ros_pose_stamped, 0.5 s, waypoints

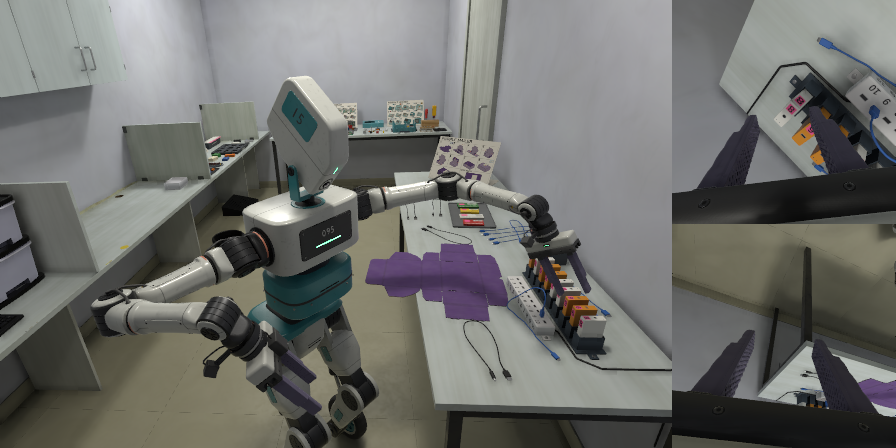R 427 -330 222, 33 47 -82, -82 57 0, 70. L 691 425 202, 51 8 -86, -86 5 -51, 62. Base. Camera 914 -693 860, -66 63 -40, 70 71 -6
right_pose: {position: {x: 0.4272, y: -0.3300, z: 0.2217}, orientation: {x: -0.442, y: 0.845, z: 0.138, w: 0.268}}
right_gripper: {position: 0.0702}
left_pose: {position: {x: 0.6906, y: 0.4254, z: 0.2018}, orientation: {x: -0.673, y: 0.690, z: -0.156, w: 0.217}}
left_gripper: {position: 0.0617}
base: {forward: 0.0000, left: 0.0000, turn_left: 0.000}

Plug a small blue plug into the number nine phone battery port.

right_pose: {position: {x: 0.4278, y: -0.3301, z: 0.2208}, orientation: {x: -0.445, y: 0.844, z: 0.137, w: 0.266}}
left_pose: {position: {x: 0.6978, y: 0.3901, z: 0.1318}, orientation: {x: -0.859, y: 0.430, z: -0.278, w: 0.014}}
base: {forward: -0.0003, left: 0.0001, turn_left: 0.000}
